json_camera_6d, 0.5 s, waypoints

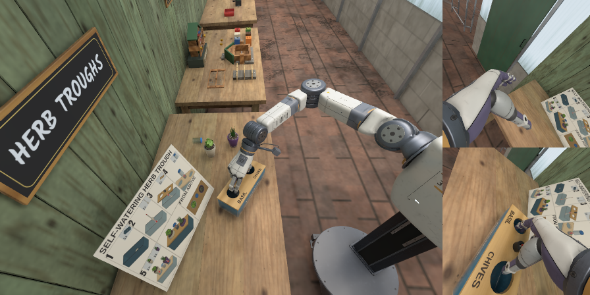R 84 137 888, 1 61 79, -56 66 -50, 95, tips 15 -8 124, 24 102 125, 6 101 125, -10 41 63, -22 40 56. L 265 409 341, -74 -9 66, 48 -75 44, 96, tips 15 12 123, 21 -106 124, 4 -106 125, -13 -107 122, -28 -104 102. Camera 859, -8 -64 -76
{"right": {"position": [0.084, 0.137, 0.888], "rotation": [0.829, 0.440, -0.346, -0.560, 0.661, -0.500], "gripper": 0.095, "thumb": [0.015, -0.008, 0.124], "index": [0.024, 0.102, 0.125], "middle": [0.006, 0.101, 0.125], "ring": [-0.010, 0.041, 0.063], "little": [-0.022, 0.040, 0.056]}, "left": {"position": [0.265, 0.409, 0.341], "rotation": [-0.462, -0.650, -0.603, 0.485, -0.755, 0.442], "gripper": 0.096, "thumb": [0.015, 0.012, 0.123], "index": [0.021, -0.106, 0.124], "middle": [0.004, -0.106, 0.125], "ring": [-0.013, -0.107, 0.122], "little": [-0.028, -0.104, 0.102]}}

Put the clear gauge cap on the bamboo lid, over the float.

{"right": {"position": [0.054, 0.054, 0.841], "rotation": [0.614, 0.576, -0.539, -0.785, 0.512, -0.348], "gripper": 0.064, "thumb": [0.015, 0.006, 0.124], "index": [0.024, 0.088, 0.125], "middle": [0.006, 0.089, 0.125], "ring": [-0.010, 0.040, 0.066], "little": [-0.021, 0.039, 0.059]}, "left": {"position": [0.266, 0.409, 0.341], "rotation": [-0.462, -0.649, -0.604, 0.483, -0.756, 0.443], "gripper": 0.096, "thumb": [0.015, 0.012, 0.123], "index": [0.021, -0.106, 0.124], "middle": [0.004, -0.106, 0.125], "ring": [-0.013, -0.107, 0.122], "little": [-0.028, -0.104, 0.102]}}
